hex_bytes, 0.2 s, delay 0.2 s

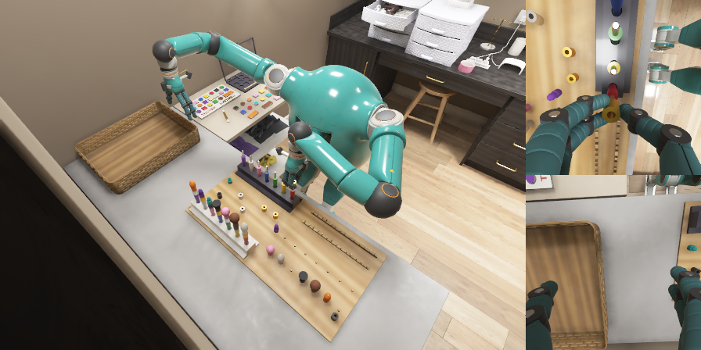R -348 689 942, 0 100 0, 74 0 -67, 126, tips 0 -75 146, 12 74 147, -12 74 147. L 96 808 645, -1 100 0, 67 1 74, 8, tips 0 14 145, 12 -12 147, -12 -12 147. Base. Camera 955, -2 76 64, 100 2 0

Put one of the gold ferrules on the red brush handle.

800800800800800800000800800800800800800800800800801802888800800800FFF800800800800800800800800800800800800
